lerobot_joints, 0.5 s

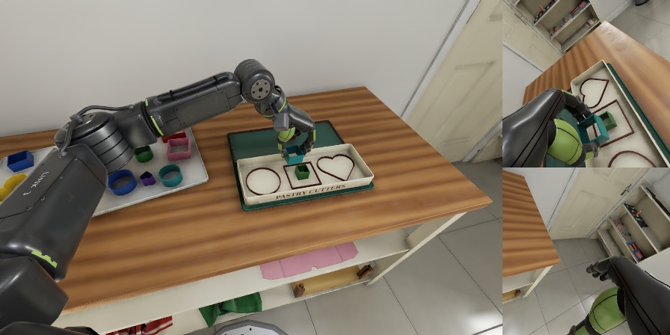R joints 78 104 -46 122 -98 90 -134, 330 -484 270, 1 0 -100, 87 -49 1, 96, tips 15 -12 123, 21 106 124, 4 106 125, -13 107 122, -28 104 102. L joints 78 21 -74 83 81 -63 -5, 538 -21 100, -1 0 -100, -45 89 1, 34, tips 15 -23 124, 23 -72 126, 6 -72 125, -10 -42 56, -22 -42 51. Torso joints 349. Base. Head 10 48. Camera 99 11 515, 65 12 -75, 17 -98 0
{"right_j1.pos": 78.4, "right_j2.pos": 104.0, "right_j3.pos": -46.3, "right_j4.pos": 121.5, "right_j5.pos": -97.9, "right_j6.pos": 90.3, "right_j7.pos": -134.3, "right_grip.pos": 100, "right_thumb_x.pos": 14.9, "right_thumb_y.pos": -12.0, "right_thumb_z.pos": 123.1, "right_index_x.pos": 21.1, "right_index_y.pos": 105.7, "right_index_z.pos": 124.2, "right_middle_x.pos": 4.0, "right_middle_y.pos": 106.3, "right_middle_z.pos": 125.3, "right_ring_x.pos": -12.5, "right_ring_y.pos": 106.7, "right_ring_z.pos": 121.6, "right_little_x.pos": -28.1, "right_little_y.pos": 104.4, "right_little_z.pos": 102.2, "left_j1.pos": 78.3, "left_j2.pos": 21.4, "left_j3.pos": -74.1, "left_j4.pos": 82.6, "left_j5.pos": 81.1, "left_j6.pos": -63.3, "left_j7.pos": -5.3, "left_grip.pos": 36, "left_thumb_x.pos": 15.4, "left_thumb_y.pos": -22.5, "left_thumb_z.pos": 124.3, "left_index_x.pos": 23.3, "left_index_y.pos": -71.7, "left_index_z.pos": 125.5, "left_middle_x.pos": 6.2, "left_middle_y.pos": -72.1, "left_middle_z.pos": 125.2, "left_ring_x.pos": -9.9, "left_ring_y.pos": -42.3, "left_ring_z.pos": 56.0, "left_little_x.pos": -21.8, "left_little_y.pos": -41.7, "left_little_z.pos": 51.0, "t1.pos": 348.9, "forward.pos": 0.0, "left.pos": 0.0, "turn_left.pos": 0.0, "pan.pos": 9.9, "tilt.pos": 48.3}

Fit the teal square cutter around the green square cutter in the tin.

{"right_j1.pos": 78.4, "right_j2.pos": 104.0, "right_j3.pos": -46.2, "right_j4.pos": 121.6, "right_j5.pos": -97.8, "right_j6.pos": 90.4, "right_j7.pos": -134.2, "right_grip.pos": 100, "right_thumb_x.pos": 14.9, "right_thumb_y.pos": -12.0, "right_thumb_z.pos": 123.1, "right_index_x.pos": 21.1, "right_index_y.pos": 105.6, "right_index_z.pos": 124.2, "right_middle_x.pos": 3.9, "right_middle_y.pos": 106.3, "right_middle_z.pos": 125.3, "right_ring_x.pos": -12.6, "right_ring_y.pos": 106.7, "right_ring_z.pos": 121.6, "right_little_x.pos": -28.2, "right_little_y.pos": 104.3, "right_little_z.pos": 102.2, "left_j1.pos": 76.5, "left_j2.pos": 15.3, "left_j3.pos": -74.0, "left_j4.pos": 75.8, "left_j5.pos": 82.2, "left_j6.pos": -61.9, "left_j7.pos": -12.4, "left_grip.pos": 21, "left_thumb_x.pos": 16.2, "left_thumb_y.pos": -35.0, "left_thumb_z.pos": 121.8, "left_index_x.pos": 22.5, "left_index_y.pos": -64.3, "left_index_z.pos": 124.2, "left_middle_x.pos": 6.0, "left_middle_y.pos": -66.1, "left_middle_z.pos": 123.5, "left_ring_x.pos": -10.4, "left_ring_y.pos": -41.8, "left_ring_z.pos": 56.6, "left_little_x.pos": -21.3, "left_little_y.pos": -41.3, "left_little_z.pos": 51.3, "t1.pos": 348.9, "forward.pos": 0.0, "left.pos": 0.0, "turn_left.pos": 0.0, "pan.pos": 9.9, "tilt.pos": 48.3}
